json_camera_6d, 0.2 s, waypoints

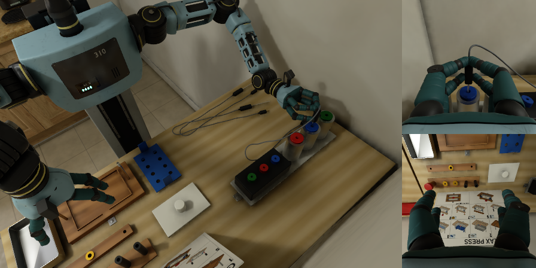R -245 150 487, 9 59 81, 82 -50 27, 112, tips 19 -66 131, 19 66 131, -19 66 131, -19 -66 131. L 345 -67 762, 54 58 -61, -83 49 -27, 0, tips 19 4 126, 19 -5 127, -19 -13 130, -19 12 130. Base. Camera 776, -9 -59 -81
{"right": {"position": [-0.245, 0.150, 0.487], "rotation": [-0.563, -0.637, 0.527, 0.822, -0.501, 0.273], "gripper": 0.112, "thumb": [0.019, -0.066, 0.131], "index": [0.019, 0.066, 0.131], "middle": [-0.019, 0.066, 0.131], "ring": [-0.019, -0.066, 0.131]}, "left": {"position": [0.345, -0.067, 0.762], "rotation": [-0.145, -0.650, -0.746, -0.829, 0.491, -0.267], "gripper": 0.000, "thumb": [0.019, 0.004, 0.126], "index": [0.019, -0.005, 0.127], "middle": [-0.019, -0.013, 0.130], "ring": [-0.019, 0.012, 0.130]}, "base": [0.000, 0.000, 0.000]}

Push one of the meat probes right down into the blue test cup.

{"right": {"position": [-0.242, 0.152, 0.487], "rotation": [-0.563, -0.638, 0.525, 0.822, -0.500, 0.274], "gripper": 0.112, "thumb": [0.019, -0.066, 0.131], "index": [0.019, 0.066, 0.131], "middle": [-0.019, 0.066, 0.131], "ring": [-0.019, -0.066, 0.131]}, "left": {"position": [0.349, -0.048, 0.786], "rotation": [-0.132, -0.642, -0.755, -0.830, 0.489, -0.270], "gripper": 0.000, "thumb": [0.018, -0.025, 0.102], "index": [0.019, 0.036, 0.081], "middle": [-0.019, 0.037, 0.076], "ring": [-0.019, -0.037, 0.077]}, "base": [0.000, 0.000, 0.000]}
